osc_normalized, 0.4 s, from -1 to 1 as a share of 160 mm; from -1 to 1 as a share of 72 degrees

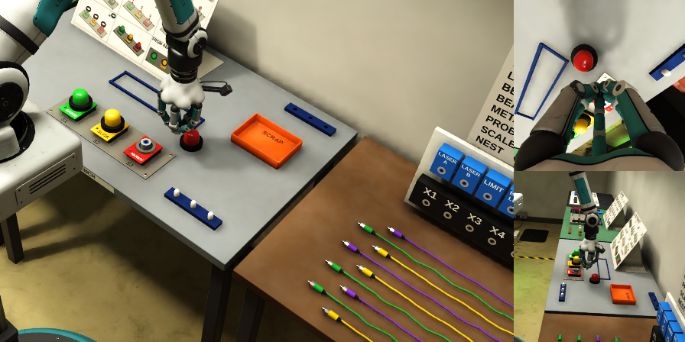R 548 17 94, 0 0 -100, -98 22 1, 8, tips 0 -10 147, 11 -3 147, 8 11 147, -8 11 147, -11 -3 147. Base. Camera -356 -773 1214, 59 36 -72, 63 -77 13

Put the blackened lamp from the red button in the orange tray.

[0.437, -0.372, 0.001, -0.002, 0.001, -0.054, 1.00, 0.000, 0.008, -0.004, -0.007, 0.000, -0.001, -0.007, -0.004, -0.004, 0.004, -0.005, -0.009, 0.008, 0.002, -0.004, 0.000, 0.000, 0.000]
